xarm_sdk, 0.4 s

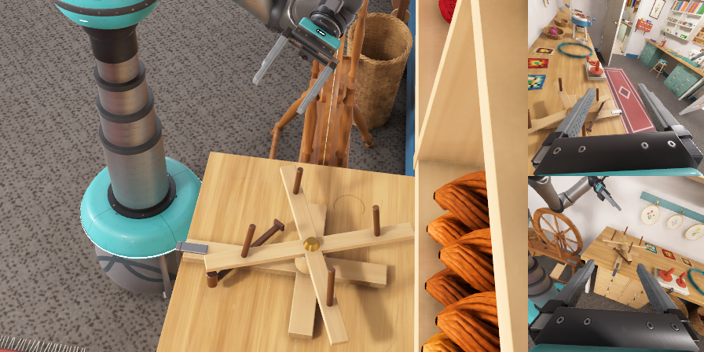R 416 -67 1146, -15 91 -39, 96 23 17, 80. L 296 411 1112, 88 -39 -28, -28 -89 36, 80. Camera 1161 493 1905, -64 -8 -76, -15 99 2
right.set_servo_cartesian([415.9, -66.7, 1146.2, 155.9, -64.9, 125.4])
right.set_gripper_position(850)
left.set_servo_cartesian([295.9, 410.7, 1112.4, 127.8, -62.7, 31.4])
left.set_gripper_position(850)

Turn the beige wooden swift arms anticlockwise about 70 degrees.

right.set_servo_cartesian([415.9, -66.6, 1146.1, 155.9, -64.9, 125.4])
left.set_servo_cartesian([321.1, 447.7, 1076.7, 143.9, -57.4, 31.3])
